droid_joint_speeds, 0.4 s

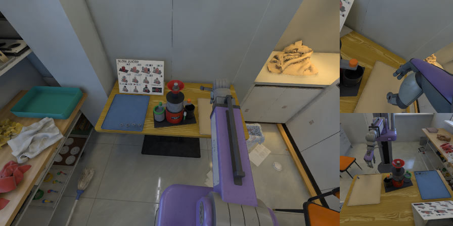R joints 2 93 27 -10 -57 16, 667 -38 1020, 0 0 -100, 96 -28 0, 45, tips 15 18 122, 24 77 123, 6 78 123, -8 31 78, -18 32 70. Torso joints 694. Base. Head 5 52. Camera 31 178 1667, 61 5 -79, 9 -100 0

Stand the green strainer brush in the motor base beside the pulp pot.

done
